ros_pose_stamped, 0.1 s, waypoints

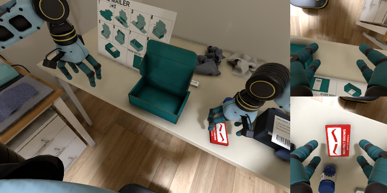R 430 -155 844, 0 0 -100, -14 99 0, 76, tips 18 -46 131, 19 46 131, -19 46 131, -19 -46 131. L 383 343 960, 0 0 -100, -1 100 0, 75, tips 18 46 131, 19 -46 131, -19 -46 131, -19 46 132. Base. Head 20 52. Camera 123 27 1300, 58 21 -79, 34 -94 0
right_pose: {position: {x: 0.4302, y: -0.1551, z: 0.8445}, orientation: {x: 0.068, y: -0.998, z: 0.000, w: 0.001}}
right_gripper: {position: 0.0758}
right_thumb: {thumb_x: 0.0181, thumb_y: -0.0460, thumb_z: 0.1313}
right_index: {index_x: 0.0186, index_y: 0.0459, index_z: 0.1310}
right_middle: {middle_x: -0.0186, middle_y: 0.0459, middle_z: 0.1313}
right_ring: {ring_x: -0.0186, ring_y: -0.0459, ring_z: 0.1311}
left_pose: {position: {x: 0.3830, y: 0.3431, z: 0.9597}, orientation: {x: 0.003, y: -1.000, z: -0.001, w: 0.001}}
left_gripper: {position: 0.0751}
left_thumb: {thumb_x: 0.0181, thumb_y: 0.0458, thumb_z: 0.1308}
left_index: {index_x: 0.0186, index_y: -0.0456, index_z: 0.1315}
left_middle: {middle_x: -0.0186, middle_y: -0.0456, middle_z: 0.1313}
left_ring: {ring_x: -0.0186, ring_y: 0.0458, ring_z: 0.1315}
base: {forward: 0.0000, left: 0.0000, turn_left: 0.000}
head: {pan: 0.351, tilt: 0.907}

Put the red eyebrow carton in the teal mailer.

right_pose: {position: {x: 0.4290, y: -0.1577, z: 0.7965}, orientation: {x: 0.077, y: -0.997, z: 0.000, w: 0.001}}
right_gripper: {position: 0.0762}
right_index: {index_x: 0.0186, index_y: 0.0463, index_z: 0.1310}
right_middle: {middle_x: -0.0186, middle_y: 0.0463, middle_z: 0.1313}
right_ring: {ring_x: -0.0186, ring_y: -0.0460, ring_z: 0.1310}
left_pose: {position: {x: 0.3831, y: 0.3431, z: 0.9585}, orientation: {x: 0.004, y: -1.000, z: 0.002, w: 0.001}}
left_thumb: {thumb_x: 0.0181, thumb_y: 0.0459, thumb_z: 0.1308}
left_index: {index_x: 0.0186, index_y: -0.0454, index_z: 0.1312}
left_middle: {middle_x: -0.0186, middle_y: -0.0456, middle_z: 0.1311}
left_ring: {ring_x: -0.0186, ring_y: 0.0453, ring_z: 0.1314}
base: {forward: -0.0001, left: 0.0000, turn_left: 0.000}
head: {pan: 0.348, tilt: 0.906}
